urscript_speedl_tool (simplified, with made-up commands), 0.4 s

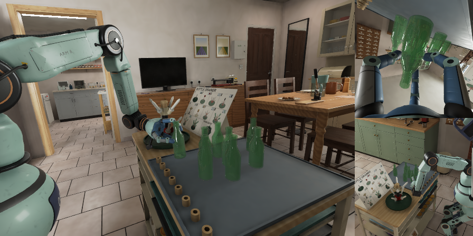R -16 235 658, 83 21 -52, 55 -17 82, 48, tips 0 -37 146, 24 17 145, -23 18 145. Base. Camera 344, -1 23 97, 100 6 0

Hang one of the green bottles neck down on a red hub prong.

speedl(in_tool([-0.031, 0.017, -0.015, -0.18, -0.11, -0.64]), a=5)
rq_move(196)
set_thumb([0.000, 0.000, 0.000])
set_index([0.000, 0.000, 0.000])
set_middle([-0.006, -0.005, 0.001])
set_base([0.000, 0.000, 0.000])
